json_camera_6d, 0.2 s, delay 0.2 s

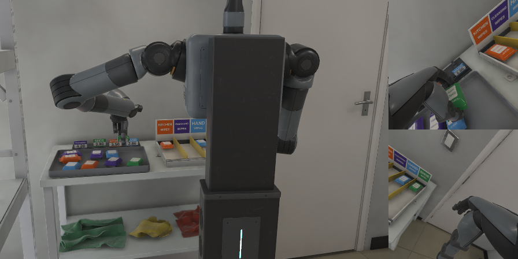R 387 -109 1549, -2 97 24, -10 -24 97, 96, tips 17 -13 122, 29 106 123, 6 107 125, -18 107 121. L -312 43 1590, 0 97 24, 21 23 -95, 54, tips 17 -12 124, 27 -83 125, 6 -83 124, -13 -41 61. Base. Camera 511, 2 -97 -24
{"right": {"position": [0.387, -0.109, 1.549], "rotation": [-0.994, 0.009, -0.105, -0.104, -0.239, 0.965], "gripper": 0.096, "thumb": [0.017, -0.013, 0.122], "index": [0.029, 0.106, 0.123], "middle": [0.006, 0.107, 0.125], "ring": [-0.018, 0.107, 0.121]}, "left": {"position": [-0.312, 0.043, 1.590], "rotation": [0.977, -0.048, 0.206, 0.211, 0.233, -0.949], "gripper": 0.054, "thumb": [0.017, -0.012, 0.124], "index": [0.027, -0.083, 0.125], "middle": [0.006, -0.083, 0.124], "ring": [-0.013, -0.041, 0.061]}, "base": [0.000, 0.000, 0.000]}

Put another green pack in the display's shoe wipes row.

{"right": {"position": [0.386, -0.109, 1.549], "rotation": [-0.994, 0.009, -0.105, -0.104, -0.239, 0.965], "gripper": 0.096, "thumb": [0.017, -0.013, 0.122], "index": [0.029, 0.106, 0.124], "middle": [0.006, 0.107, 0.125], "ring": [-0.018, 0.107, 0.121]}, "left": {"position": [-0.209, 0.044, 1.596], "rotation": [0.975, -0.050, 0.215, 0.221, 0.232, -0.947], "gripper": 0.052, "thumb": [0.017, -0.013, 0.124], "index": [0.027, -0.082, 0.125], "middle": [0.006, -0.082, 0.124], "ring": [-0.013, -0.040, 0.064]}, "base": [0.000, 0.000, 0.000]}
